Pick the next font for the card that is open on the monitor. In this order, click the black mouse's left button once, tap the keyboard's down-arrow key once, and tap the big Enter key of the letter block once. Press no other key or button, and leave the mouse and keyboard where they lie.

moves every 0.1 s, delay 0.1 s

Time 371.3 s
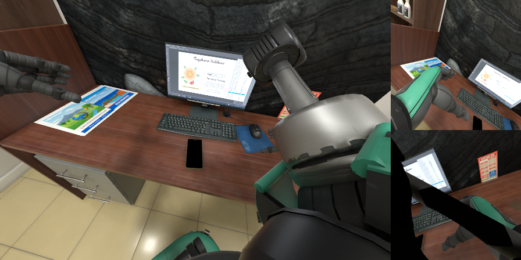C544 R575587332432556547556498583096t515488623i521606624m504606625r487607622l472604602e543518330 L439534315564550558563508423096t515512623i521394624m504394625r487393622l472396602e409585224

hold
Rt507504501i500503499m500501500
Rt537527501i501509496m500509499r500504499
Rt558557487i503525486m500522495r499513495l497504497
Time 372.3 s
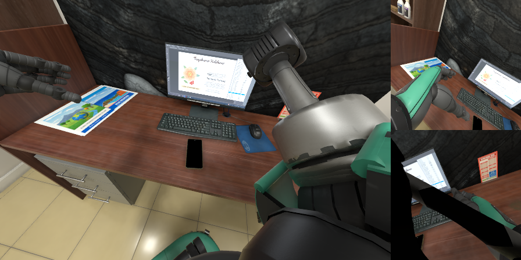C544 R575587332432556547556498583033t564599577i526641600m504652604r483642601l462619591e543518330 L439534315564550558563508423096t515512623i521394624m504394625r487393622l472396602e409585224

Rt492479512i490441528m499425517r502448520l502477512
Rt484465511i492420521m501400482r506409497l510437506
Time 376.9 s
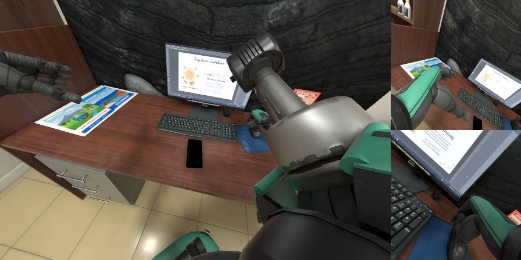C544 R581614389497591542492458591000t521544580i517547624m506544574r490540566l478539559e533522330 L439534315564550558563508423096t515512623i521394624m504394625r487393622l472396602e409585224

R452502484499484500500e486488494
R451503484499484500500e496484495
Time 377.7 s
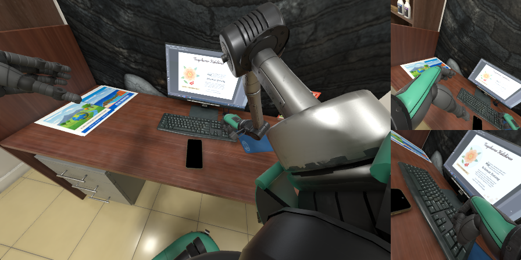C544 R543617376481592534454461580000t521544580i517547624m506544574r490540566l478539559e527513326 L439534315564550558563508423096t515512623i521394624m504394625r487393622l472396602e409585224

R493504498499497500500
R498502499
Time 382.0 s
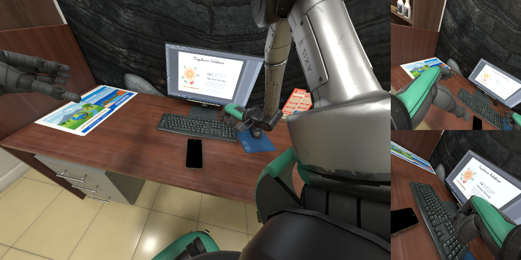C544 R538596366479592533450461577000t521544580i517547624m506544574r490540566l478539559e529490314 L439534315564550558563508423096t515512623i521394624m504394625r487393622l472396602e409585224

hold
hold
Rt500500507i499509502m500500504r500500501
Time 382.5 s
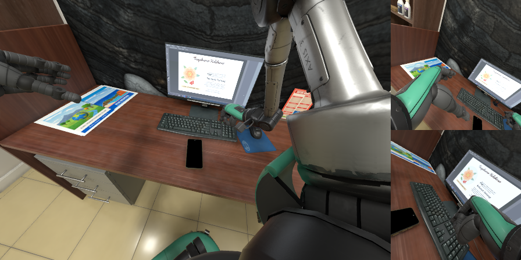C544 R538596366479592533450461577000t521544584i517550625m506543577r490540566l478539560e529490314 L439534315564550558563508423096t515512623i521394624m504394625r487393622l472396602e409585224

Rt495450535i503545499m498548544r498547554l497525546
Rt497451516i502534495m499558529r498565541l493560538
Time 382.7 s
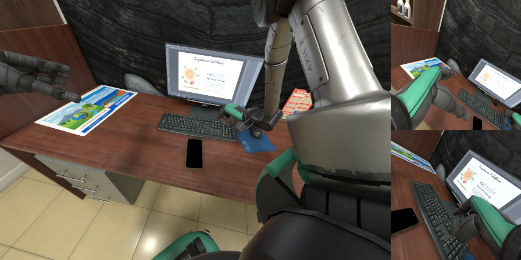C544 R538597367479592533450461577023t517529616i517580629m505554607r489541593l479536576e529490314 L439534315564550558563508423096t515512623i521394624m504394625r487393622l472396602e409585224

Rt499472502i504519496r499549518l494563517
Rt500488498m500520501r500528500l498539498
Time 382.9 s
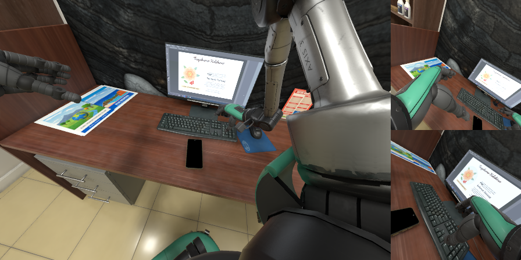C544 R538597367479592533450461577086t515495625i519597627m504594626r488589624l473576609e529490314 L439534315564550558563508423096t515512623i521394624m504394625r487393622l472396602e409585224

Rt500496499r500511498l500514495
Rl500506497
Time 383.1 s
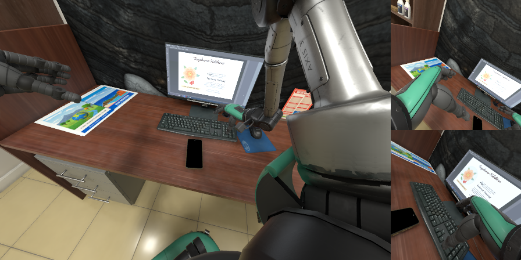C544 R538597367479592533450461577096t515489623i521604625m504605626r488604622l472600604e529490314 L439534315564550558563508423096t515512623i521394624m504394625r487393622l472396602e409585224

Rm500501500
hold
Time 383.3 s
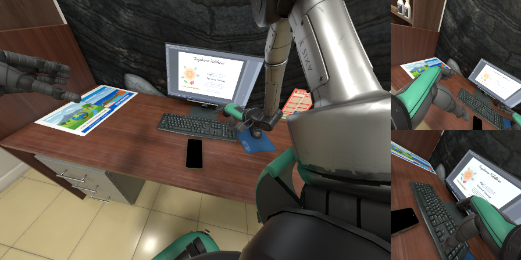C544 R538597367479592533450461577096t515488623i521604625m504606626r488606622l472604603e529490314 L439534315564550558563508423096t515512623i521394624m504394625r487393622l472396602e409585224

hold
hold
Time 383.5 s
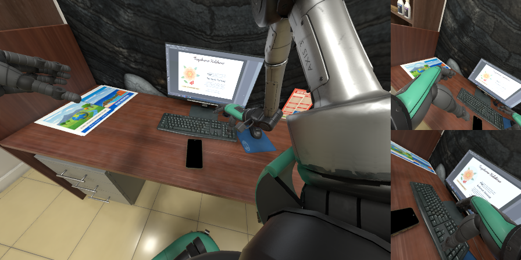C544 R538597366479592533450461577096t515488623i521604625m504606626r488607622l472604602e529490314 L439534315564550558563508423096t515512623i521394624m504394625r487393622l472396602e409585224

hold
hold
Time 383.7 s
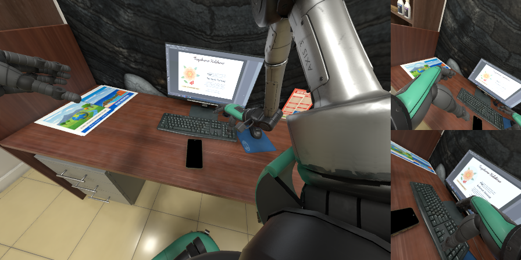C544 R538597367479592533450461577096t515488623i521604625m504606626r488607622l472604602e529490314 L439534315564550558563508423096t515512623i521394624m504394625r487393622l472396602e409585224

hold
hold
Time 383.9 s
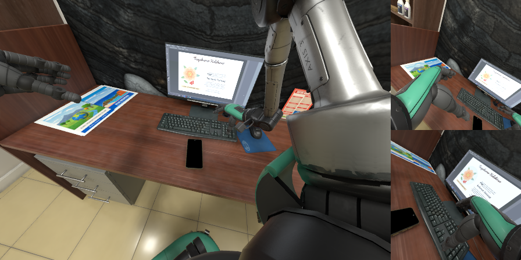C544 R538597367479592533450461577096t515488623i521604625m504606626r488607622l472604602e529490314 L439534315564550558563508423096t515512623i521394624m504394625r487393622l472396602e409585224

done
